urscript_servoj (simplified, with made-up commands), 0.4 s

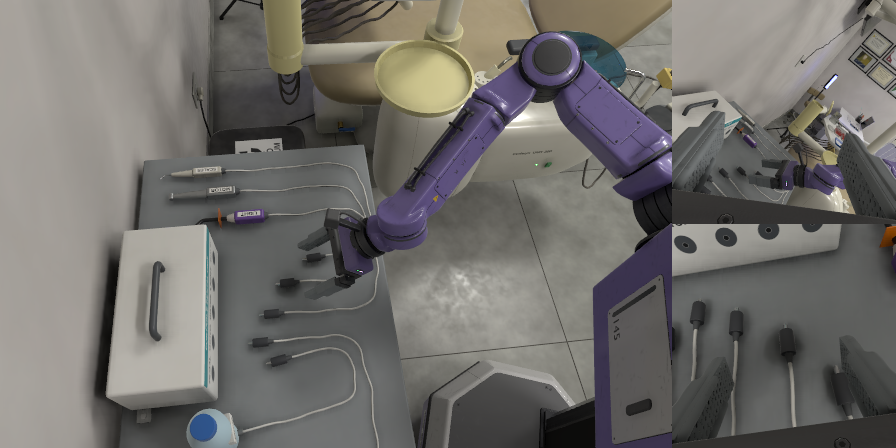R joints 109 41 54 108 33 41 65, 614 -109 63, 69 28 -67, 38 -93 0, 89. L joints 147 96 61 123 125 40 -15, 487 250 409, 65 -76 -7, -66 -61 44, 94. Torso joints 711. Camera 501 264 931, 9 -48 -87, -97 -22 2
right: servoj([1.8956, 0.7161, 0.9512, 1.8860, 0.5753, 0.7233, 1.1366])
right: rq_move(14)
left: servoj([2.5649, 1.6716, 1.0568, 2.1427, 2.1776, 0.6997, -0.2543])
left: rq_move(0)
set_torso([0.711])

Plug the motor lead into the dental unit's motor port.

right: servoj([1.8204, 0.6500, 0.9677, 1.7817, 0.5476, 0.7005, 1.1709])
right: rq_move(168)
left: servoj([2.5647, 1.6709, 1.0561, 2.1418, 2.1788, 0.6992, -0.2554])
